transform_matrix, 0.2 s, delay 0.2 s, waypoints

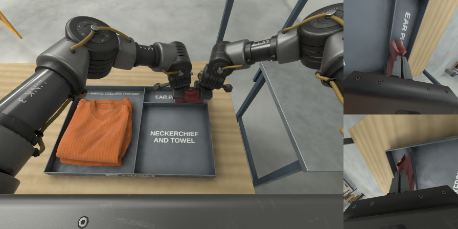R 625 -135 141, 45 3 -89, -89 2 -45, 3. L 627 -32 141, 45 -4 -89, 89 -1 45, 3. Base. Head 0 58. Camera 119 0 745, 53 0 -85, 0 -100 0
right matrix: -0.003 -0.894 0.447 0.625 -0.999 0.017 0.027 -0.135 -0.032 -0.447 -0.894 0.141; gripper: 0.003
left matrix: 0.027 0.894 0.447 0.627 0.999 -0.012 -0.036 -0.032 -0.027 0.447 -0.894 0.141; gripper: 0.003
base: 0.000 0.000 0.000
head: -0.002 1.012

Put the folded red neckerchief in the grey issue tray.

right matrix: -0.002 -0.906 0.424 0.593 -1.000 0.015 0.027 -0.135 -0.031 -0.423 -0.905 0.126; gripper: 0.000
left matrix: 0.026 0.907 0.421 0.595 0.999 -0.014 -0.031 -0.032 -0.022 0.422 -0.907 0.126; gripper: 0.004
base: 0.000 0.000 0.001
